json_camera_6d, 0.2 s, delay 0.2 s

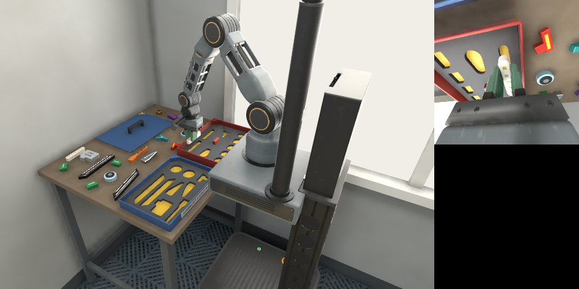R -116 -35 1339, -1 84 55, -87 -28 41, 17. Base. Camera 1606, 1 -84 -55
{"arm": {"position": [-0.116, -0.035, 1.339], "rotation": [-0.497, 0.473, -0.727, -0.868, -0.280, 0.410], "gripper": 0.017}, "base": [0.000, 0.000, 0.000]}

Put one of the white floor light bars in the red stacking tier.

{"arm": {"position": [-0.115, -0.032, 1.341], "rotation": [-0.497, 0.469, -0.730, -0.867, -0.287, 0.406], "gripper": 0.000}, "base": [0.000, 0.000, 0.000]}
